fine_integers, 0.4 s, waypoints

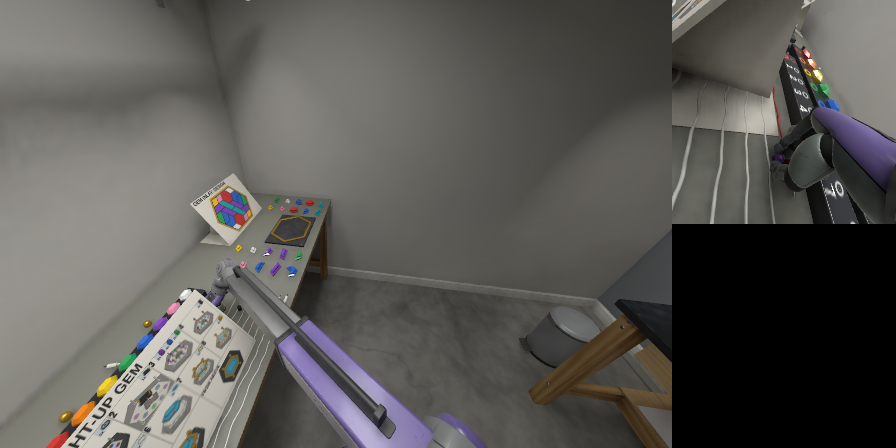R 636 508 877, 0 0 -100, -56 83 0, 11, tips 15 33 122, 23 59 122, 6 58 123, -9 31 78, -19 32 70. Base. Camera 43 154 1703, 80 -17 -57, -21 -98 0
63627,50849,87738,-9276,29988,60,1111,1544,3252,12200,2331,5897,12210,621,5829,12270,-861,3135,7830,-1857,3219,7048,0,0,0

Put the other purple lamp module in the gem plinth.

63690,50840,88384,-9213,30015,53,0,1544,3908,12051,2332,5881,12233,622,5440,12188,-861,3035,7431,-1702,3118,6696,-3,1,1
